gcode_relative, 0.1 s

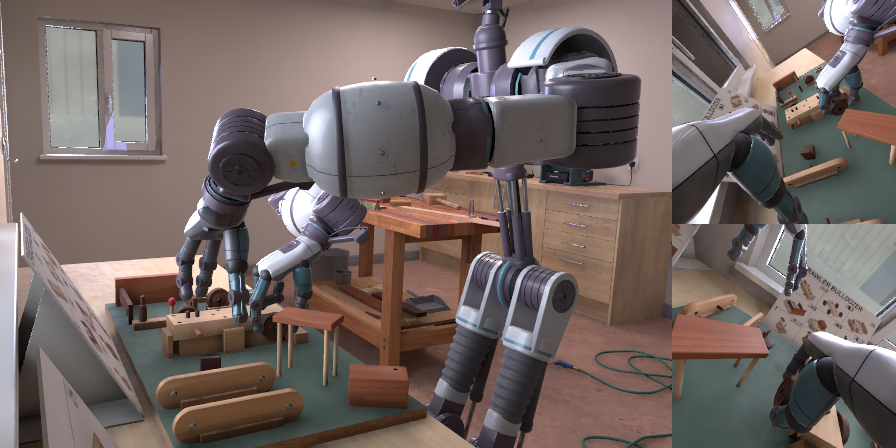R 603 81 80, 12 0 -99, 99 0 12, 31, tips 21 22 153, 22 91 155, 9 56 79. L 766 249 189, 1 -1 -100, -17 99 -1, 119, tips 21 14 152, 30 -130 154, 6 -130 154. Base. Camera 1010 1079 437, -46 -87 -15, -89 46 3

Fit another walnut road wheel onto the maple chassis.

T1 G91 G1 X-0.4 Y-0.3 Z-1.0 A0.0 B0.0 C0.0 S15.3
T1 M100 (thumb) 0.5 2.6 -1.0
T1 M100 (index) 0.5 -2.5 -1.0
